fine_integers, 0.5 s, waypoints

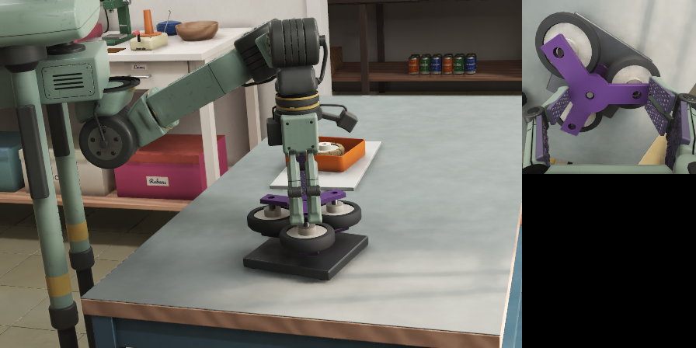R 551 -454 95, 0 0 -100, -8 -100 0, 94. Base. Camera 426 -1685 543, 5 95 -30, 99 -7 -7
55078,-45378,9550,-31365,1259,-20,9438,0,0,0

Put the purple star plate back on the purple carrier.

55062,-45383,8517,-31360,1259,-10,8297,-2,2,0
